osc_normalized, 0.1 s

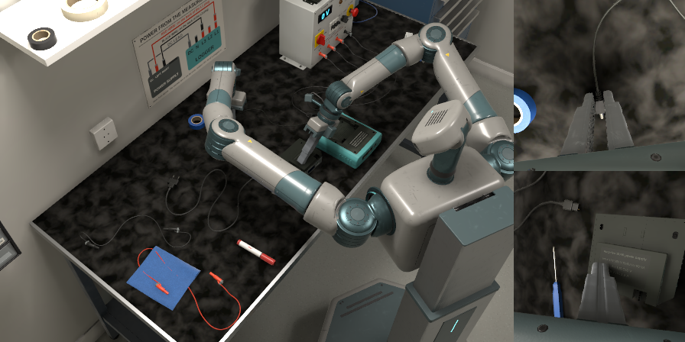R 470 176 61, -7 51 -85, 35 -79 -50, 0. L 756 324 18, 0 0 -100, -65 -76 0, 14. Base. Camera -600 790 1501, 59 -25 -77, -42 -91 -3

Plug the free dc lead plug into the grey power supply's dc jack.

[0.000, 0.000, 0.000, 0.000, 0.000, 0.000, 1.00, -0.034, -0.011, 0.086, -0.006, 0.008, 0.115, 1.00, 0.000, 0.000, 0.000]
